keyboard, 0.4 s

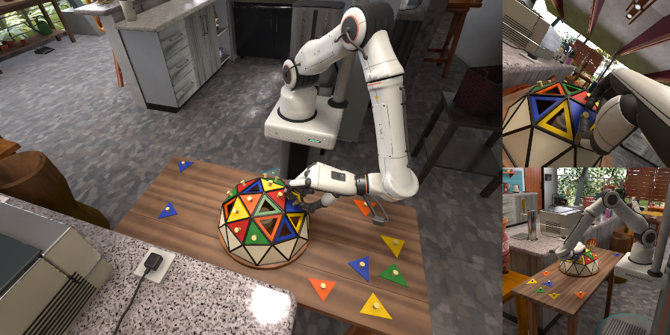R 109 645 494, -61 79 11, -76 -61 23, 11, tips 24 44 155, 25 90 157, 9 62 101, -14 56 90, -31 56 82. Base. Camera 789, -3 70 71, 100 4 0

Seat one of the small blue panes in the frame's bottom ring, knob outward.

> d30 r24 s10 k1 e1 l1 z2 index -1 2 0 middle -1 -1 4 ring 0 0 3
